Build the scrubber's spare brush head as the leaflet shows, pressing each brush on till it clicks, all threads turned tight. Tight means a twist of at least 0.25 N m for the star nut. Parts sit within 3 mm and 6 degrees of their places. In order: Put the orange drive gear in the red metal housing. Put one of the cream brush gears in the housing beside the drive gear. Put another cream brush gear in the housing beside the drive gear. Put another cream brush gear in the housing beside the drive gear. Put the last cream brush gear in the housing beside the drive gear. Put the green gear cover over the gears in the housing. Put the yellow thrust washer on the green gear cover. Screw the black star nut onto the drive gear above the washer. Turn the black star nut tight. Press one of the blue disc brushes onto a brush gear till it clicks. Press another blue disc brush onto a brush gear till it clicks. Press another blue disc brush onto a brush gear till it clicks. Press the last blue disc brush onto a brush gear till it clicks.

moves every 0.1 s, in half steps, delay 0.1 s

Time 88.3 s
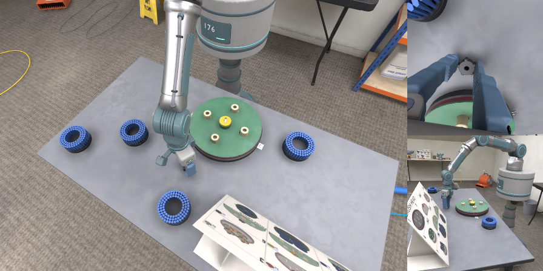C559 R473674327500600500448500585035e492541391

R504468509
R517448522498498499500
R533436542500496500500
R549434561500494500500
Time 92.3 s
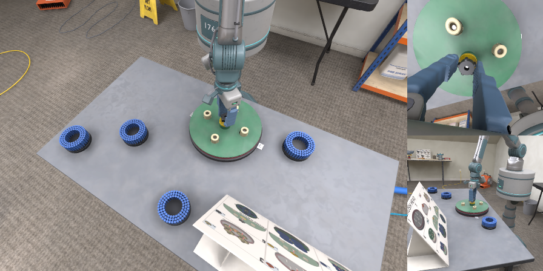C559 R507656365498600501470499595035e512504403

R516500500496616498500
R515500494496614497500
R514500493495614498500
R512500488495614499500
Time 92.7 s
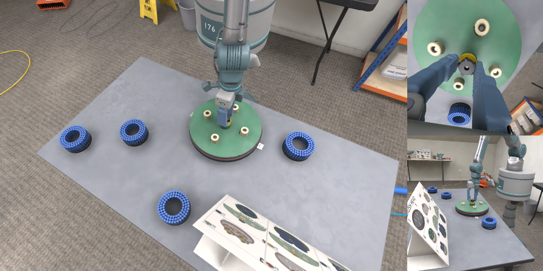C559 R511656365500600502560499580035e515504402

R509500486494614500500
R506500485494614501500
R503500484495614502500
R499500484496614501500
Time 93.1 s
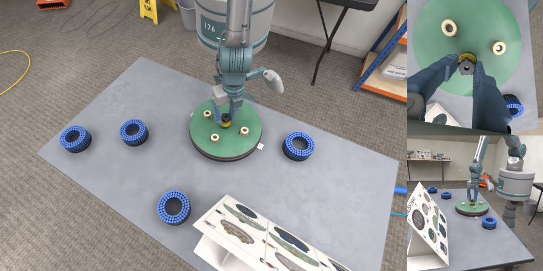C559 R513656362501600502598499520035e515505402

R496500484496614502500
R493500485497614503500
R490500487497614503500
R486500491498614504500
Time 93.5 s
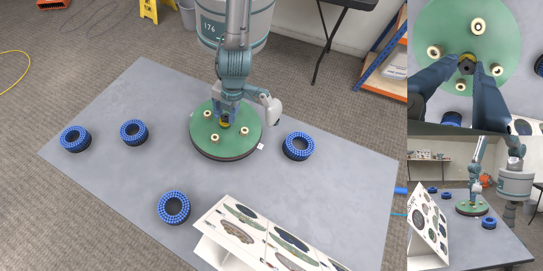C559 R512656359501600501575499433035e514506401

R484498494499614504500
R483498497501614503500
R481498500499614502500
R481498504500614502500
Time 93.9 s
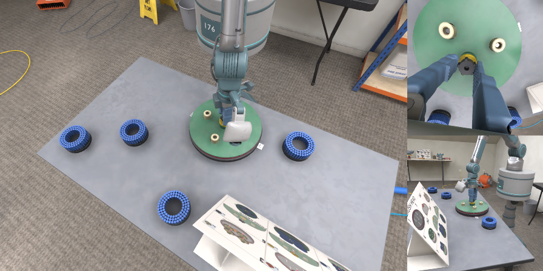C559 R510657357501600500511500401035e513507401

R482498506502614502500
R485498511501614502500
R486498512503612501500
R489498515501612499500
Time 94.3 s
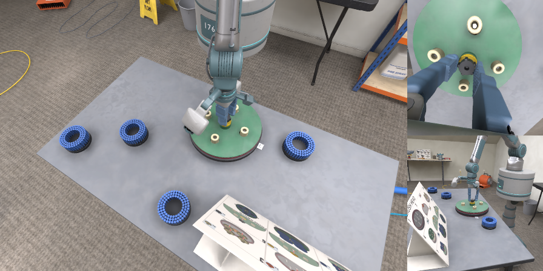C559 R506657358500600499434499425035e511506401

R494498515501606498500
R497498512501568498500
R499498506
R500498502500504498500
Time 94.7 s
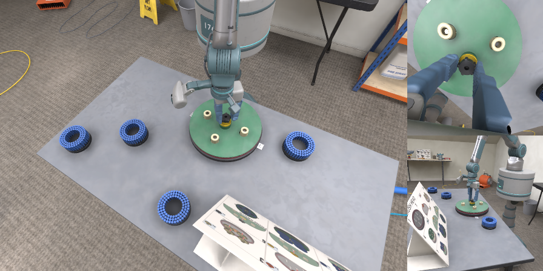C559 R505657361499600499401499486035e510505402

hold
hold
R500498502502500498513
hold
hold
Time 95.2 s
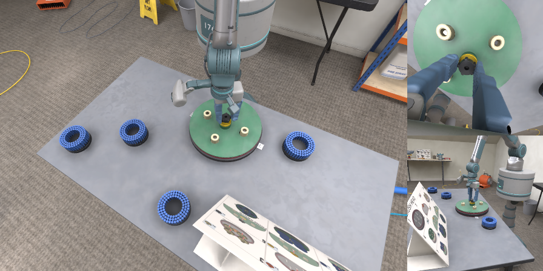C559 R505657361499600500401499487035e510506402

hold
R500498502500496500500
R496496497500476500500
R493496493500452500500
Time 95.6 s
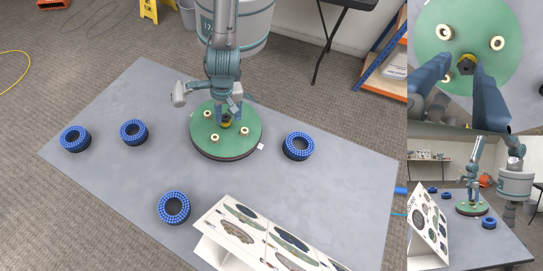C559 R505657360500600500401500486048e510506402

R497496487500422500500
R507498485498400499500
R515498488498388499500
R517498491499386502500
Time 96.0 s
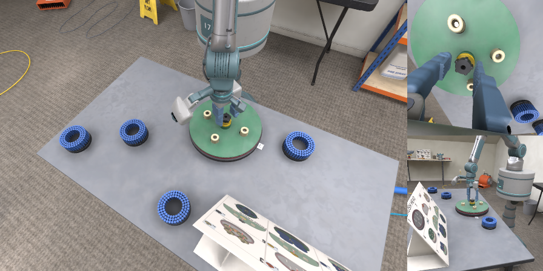C559 R505657357500600500428500430048e510507401

R520496493498386501500
R521496498500386500500
R521496502500386500500
R520498507500386500500
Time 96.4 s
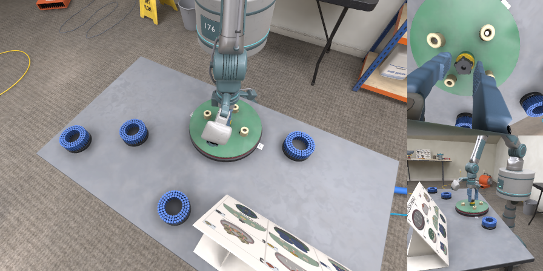C559 R509657356500600500494500400048e513507400

R521498511500386500500
R518498515500386500500
R514496519500386500500
R510496521500386500500
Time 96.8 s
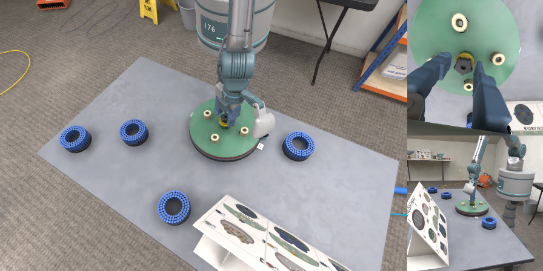C559 R513657357499600500570500429048e516507401

R506498524502386499500
R501498525502386499500
R496498523500386500500
R493498522500386500500
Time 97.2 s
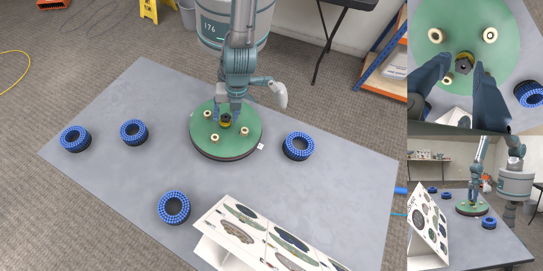C559 R514657362500600500599500515048e516505402

R488498522502386501500
R486498520502386501500
R482496516500388500500
R479496512500388500500
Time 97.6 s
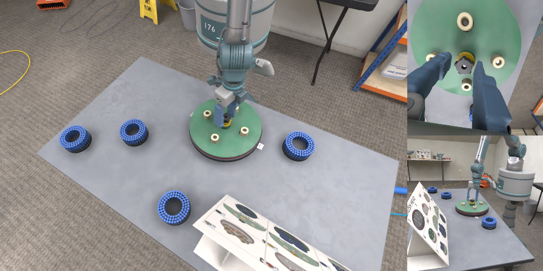C559 R512657366500600500555500584048e514503403

R477498507501386502500
R478498502501388502500
R486498495500408502500
R491498491500434502460
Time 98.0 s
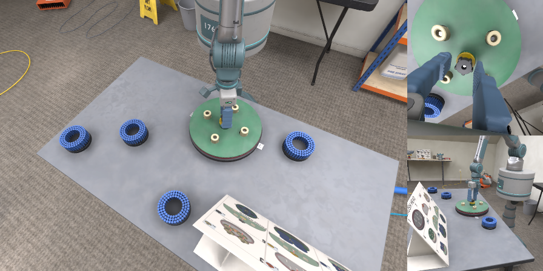C559 R508657367500600500486500599048e512503403

R498498493500466500460
R499496497500488500460
hold
R500496500497502501464
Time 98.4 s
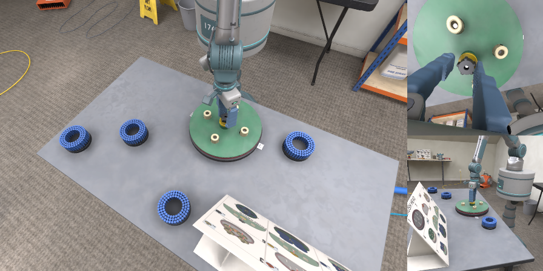C559 R507657365500600500456500590035e511504403

hold
R499496502498508499500
R505496503498546499500
R512496503498590499500
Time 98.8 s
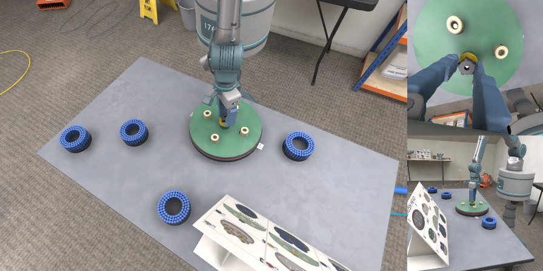C559 R507657365500600501461499592035e512504403

R516496503498612499500
R516496500498614500500
R516496497498614500500
R515496493498614501500
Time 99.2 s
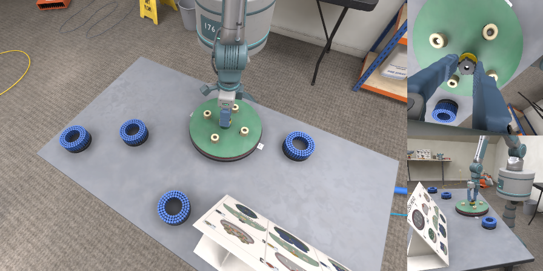C559 R511657365500600501539499592035e514504402

R511496491497614499500
R509496489497614500500
R507496488497614500500
R504496486497614501500
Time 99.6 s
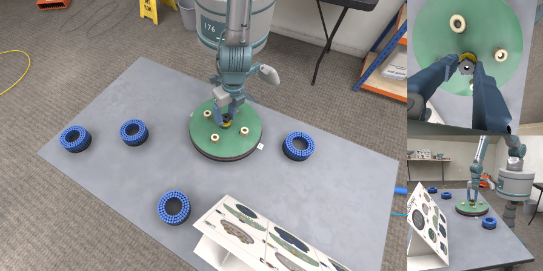C559 R513657363500600501595500532035e515505402

R499496485498614500500
R496496486498614500500
R493496487498612500500
R491496489498614501500
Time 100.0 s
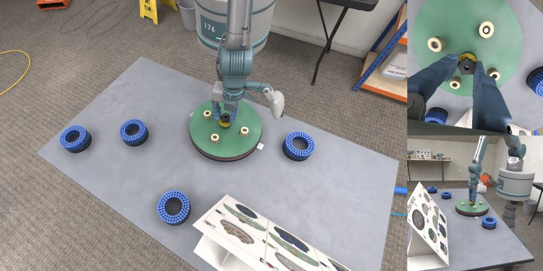C559 R512657359500600500587500451035e515506401

R489496491498614501500
R487496493499614501500
R486496496500614500500
R485496499500616500500
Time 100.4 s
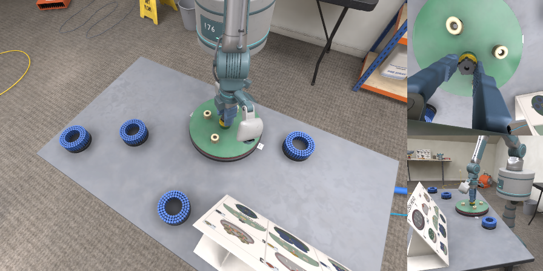C559 R510657357500600500533500406035e514507401

R486496502500614500500
R486496505500614500500
R486496508500614500500
R488496511500616500500
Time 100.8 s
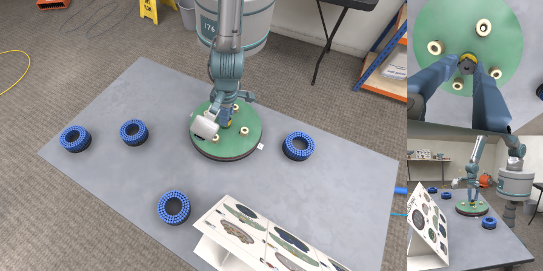C559 R506657358500600500443500418035e511507401

R490496513500616500500
R495496514500608500500
R498496510500568500500
hold
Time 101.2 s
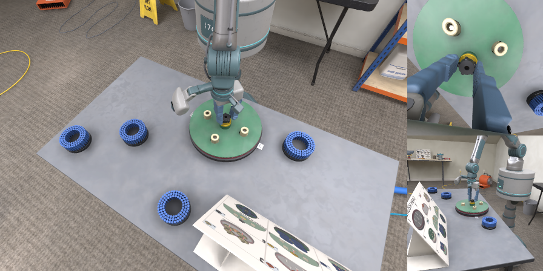C559 R505657360500600500403500476035e510506401

R500496500
R500496500498500500500
hold
hold
R500496500500500500514
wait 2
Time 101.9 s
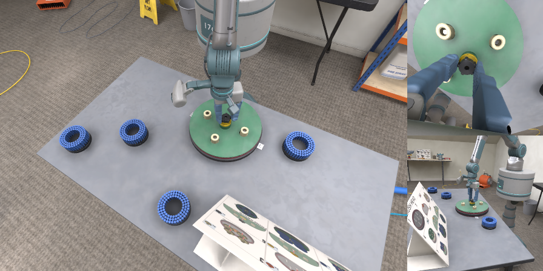C559 R505657361500600500401500487035e510506402

hold
R500498502500496500500
R496498497498476500500
R493498493498450500500
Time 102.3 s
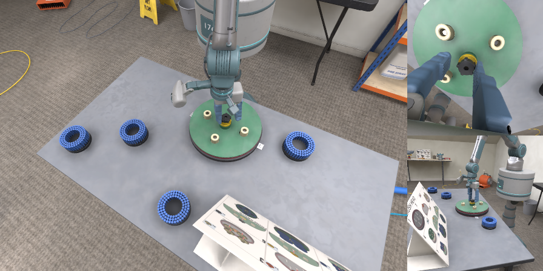C559 R505657360500600500401500484049e510506401

R498496487500422500500
R507496485500400500500
R515498488500388500500
R517498491500386500500
